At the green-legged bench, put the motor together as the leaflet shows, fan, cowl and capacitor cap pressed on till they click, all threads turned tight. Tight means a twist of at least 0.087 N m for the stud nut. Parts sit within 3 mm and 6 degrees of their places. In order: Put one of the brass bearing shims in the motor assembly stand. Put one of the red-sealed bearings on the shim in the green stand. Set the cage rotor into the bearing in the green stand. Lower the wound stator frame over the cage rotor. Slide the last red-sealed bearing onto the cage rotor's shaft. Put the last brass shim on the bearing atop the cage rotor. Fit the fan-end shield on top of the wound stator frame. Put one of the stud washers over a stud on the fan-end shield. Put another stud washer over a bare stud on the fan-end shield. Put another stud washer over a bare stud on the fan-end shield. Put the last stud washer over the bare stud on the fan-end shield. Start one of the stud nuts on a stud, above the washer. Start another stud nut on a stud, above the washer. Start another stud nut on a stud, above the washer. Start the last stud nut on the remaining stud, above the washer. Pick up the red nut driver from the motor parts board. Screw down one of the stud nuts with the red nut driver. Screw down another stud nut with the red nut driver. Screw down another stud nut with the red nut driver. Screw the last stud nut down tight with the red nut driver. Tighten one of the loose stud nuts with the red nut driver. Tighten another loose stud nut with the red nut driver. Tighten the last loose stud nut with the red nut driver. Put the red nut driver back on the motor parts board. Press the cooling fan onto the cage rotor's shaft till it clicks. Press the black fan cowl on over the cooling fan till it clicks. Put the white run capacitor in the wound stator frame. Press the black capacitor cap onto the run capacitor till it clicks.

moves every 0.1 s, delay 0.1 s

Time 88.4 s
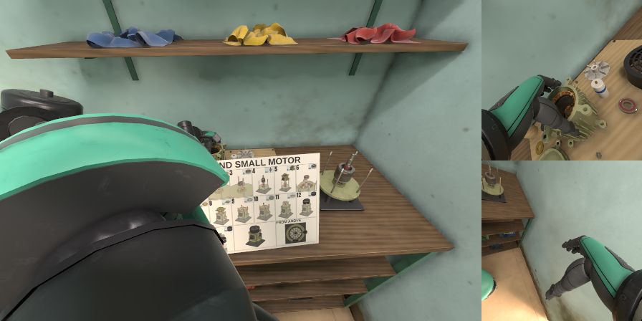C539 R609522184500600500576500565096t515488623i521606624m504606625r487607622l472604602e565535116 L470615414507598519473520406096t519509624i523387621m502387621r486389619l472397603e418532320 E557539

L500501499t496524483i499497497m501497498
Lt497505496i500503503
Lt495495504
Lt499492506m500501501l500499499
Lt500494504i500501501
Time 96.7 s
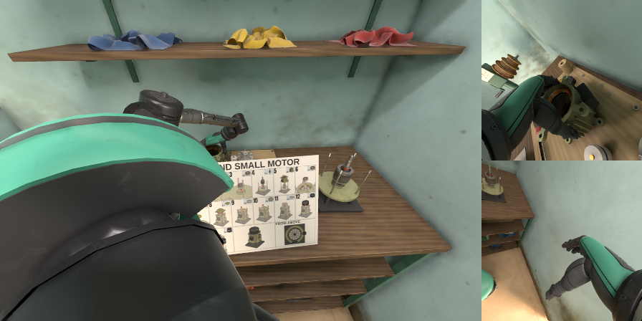C539 R609524184500600500576500565096t515488623i521606624m504606625r487607622l472604602e564535116 L471620416484599504596516477096t516512623i522390621m504391625r487394621l473400605e456541346 E557539

L497496501
L497494501t499456500i498526505m501521501r502511502
L497491501
L497490501
L498488500t496457500i498526505r502511502
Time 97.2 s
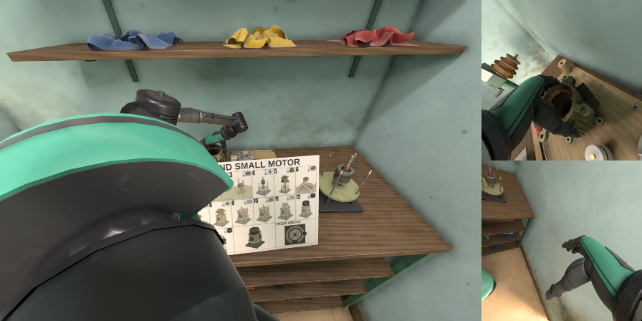C539 R609524184500600500576500565096t515488623i521606624m504606625r487607622l472604602e564535115 L471619416486599504596515477096t518511623i522391622m503391625r487394621l473400605e455541345 E557539

L500486499
L501485498t499453499i499525505m501517501r501508502
hold
L502485498
L502487498t500448499i498529506m501522500l500504502
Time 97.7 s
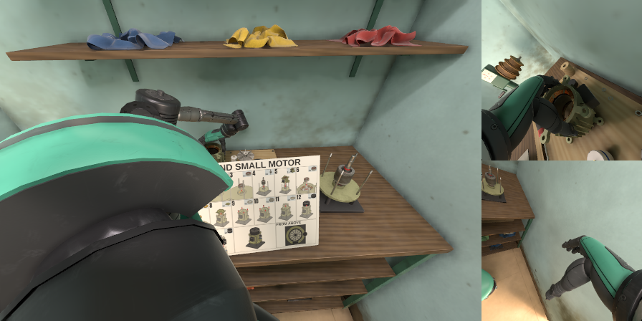C539 R609524184500600500576500565096t515488623i521606624m504606625r487607622l472604602e565535115 L470616416483599504596517478096t517507624i522394623m503393625r487396622l473400605e455540345 E557539

Lt501445497i498532505m501525499
hold
L501495498t501444496i498533503l500503501
L502496497
L502498497l500503501
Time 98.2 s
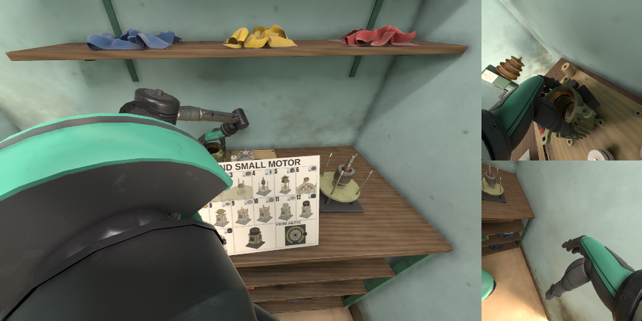C539 R609524184500600500576500565096t515488623i521606624m504606625r487607622l472604602e564535114 L470615416483598504596517478096t518508624i522395624m504395626r486397622l473405607e455540345 E557539

L502499497l499498499
L501499497500500501500
L501498497
L502500496
L502501496
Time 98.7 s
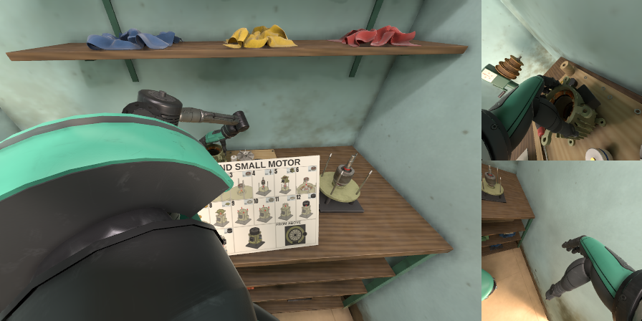C539 R609524184500600500576500565096t515488623i521606624m504606625r487607622l472604602e564535115 L471617416483598504596518478096t519509624i522396624m504396625r486398623l473409609e456541345 E557539

L503502496
L501493498
hold
L501493499
hold
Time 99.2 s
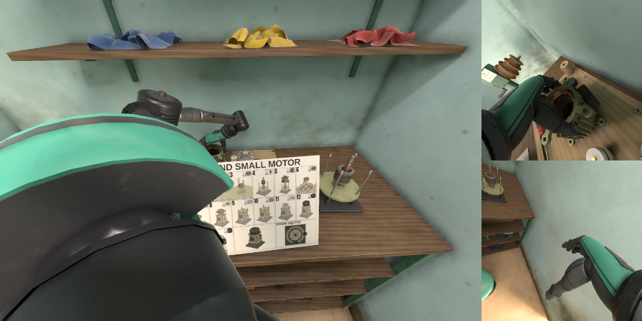C539 R609524184500600500576500565096t515488623i521606624m504606625r487607622l472604602e564535115 L471617415483599503596517478096t519509624i522396624m504396625r486398623l473409608e456541345 E557539

hold
hold
L500499498t499471503i499516504m500512501r501502500l500499500
Lt500499500i500500501m500500501r500499500l500499500
L501498498t500501500i500499500m500499500
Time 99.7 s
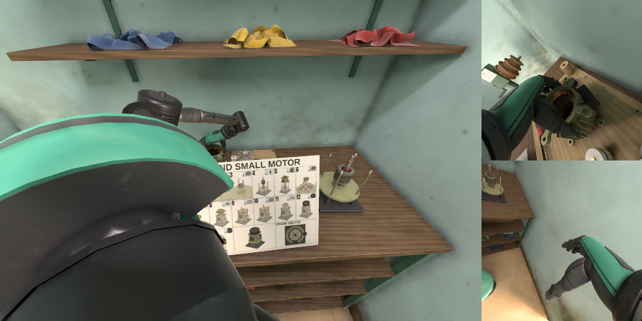C539 R609524184500600500576500565096t515488623i521606624m504606625r487607622l472604602e564535115 L471618416483598504596518478096t518509624i522395624m503395625r486398622l473409608e456541345 E557539

L502498498500500501500t500502500i499500500m500499499r500499500l500499499
Lt500503500i499500500m500499499r500498500l500498499
Lt500503499i500499499m500498498r500497499l500496499
Lt498511495i499494497m500493495r501490495l500492497
Lt496520490i499488492m500490492r501484490l499481490
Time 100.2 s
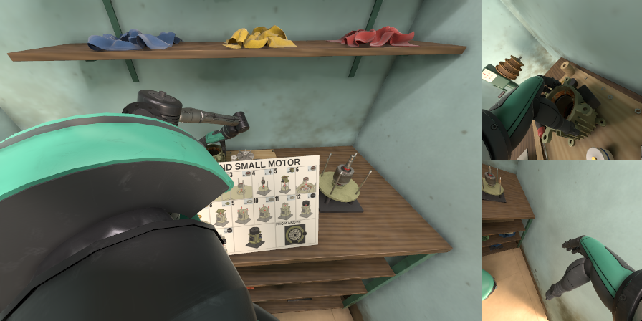C539 R609524184500600500576500565096t515488623i521606624m504606625r487607622l472604602e564535115 L471617416482598505596518478096t520508625i522391623m504391624r486394622l474409608e456541346 E557539

Lt497527485i498486489m501485488r501485490l499479487
Lt494528483i499492494m501489492
Lt499528481i500498498m500496498r500498499
Lt497506496i500502502m500503503r500501501l499496496
Lt500494505
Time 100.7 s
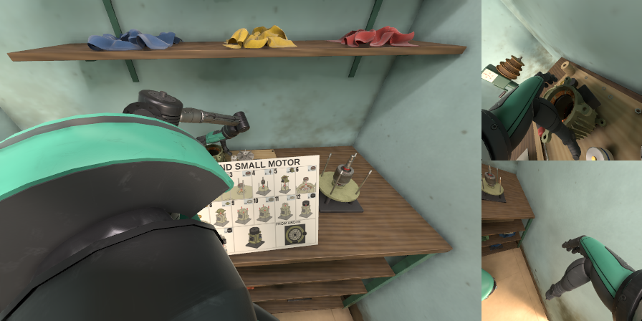C539 R609524184500600500576500565096t515488623i521606624m504606625r487607622l472604602e564535115 L471617416482598504596519478096t516535609i521378614m504376613r487377611l473385595e456541346 E557539

Li500501501
Lt499492505m500501501
Lt500496502
hold
Lt500499500
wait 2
L500498500
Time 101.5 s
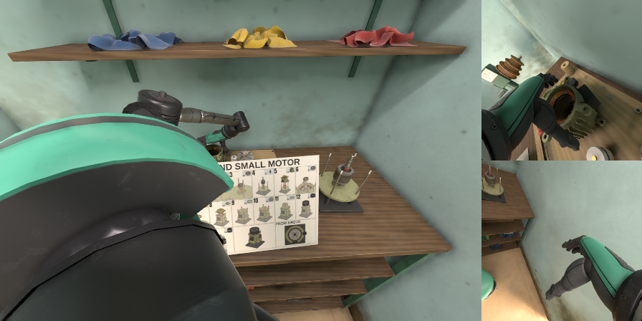C539 R609524184500600500576500565096t515488623i521606624m504606625r487607622l472604602e564535115 L471617416483598504596518478096t515526615i521380615m504380616r487379613l473386595e456541346 E557539

L499494500
L500488500
L500484500
L500483500
L500485500
